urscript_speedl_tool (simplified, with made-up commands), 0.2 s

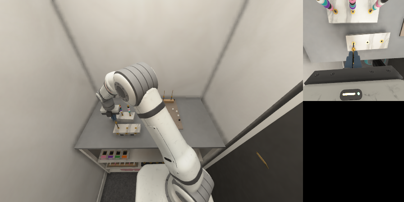R -267 593 440, 0 100 1, 100 0 3, 3. Base. Camera 1617, 0 69 72, 100 0 0

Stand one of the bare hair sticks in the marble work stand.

speedl(in_tool([-0.001, 0.000, 0.070, 0.00, 0.00, 0.00]), a=5)
rq_move(255)
set_base([0.000, 0.000, 0.00])
